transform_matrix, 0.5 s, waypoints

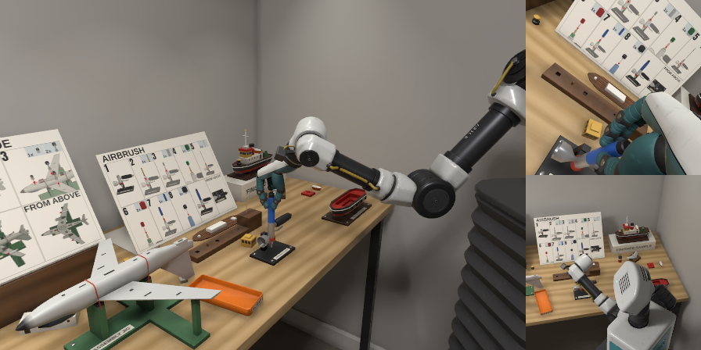R 572 -311 154, 0 0 -100, 78 -63 0, 7, tips 19 34 123, 24 54 125, 7 58 125, -10 41 57, -21 40 52. Base. Camera 642 625 538, -5 -95 -31, -100 5 0
matrix: 0.629 0.777 -0.003 0.572 0.777 -0.629 -0.002 -0.311 -0.004 -0.001 -1.000 0.154; gripper: 0.007; thumb: 0.019 0.034 0.123; index: 0.024 0.054 0.125; middle: 0.007 0.058 0.125; ring: -0.010 0.041 0.057; little: -0.021 0.040 0.052
base: 0.000 0.000 0.000

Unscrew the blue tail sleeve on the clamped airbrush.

matrix: -0.382 0.924 0.000 0.571 0.924 0.382 0.000 -0.313 0.000 0.000 -1.000 0.155; gripper: 0.000; thumb: 0.012 0.047 0.119; index: 0.022 0.048 0.122; middle: 0.006 0.050 0.122; ring: -0.010 0.043 0.056; little: -0.021 0.041 0.051
base: 0.000 0.000 -0.001
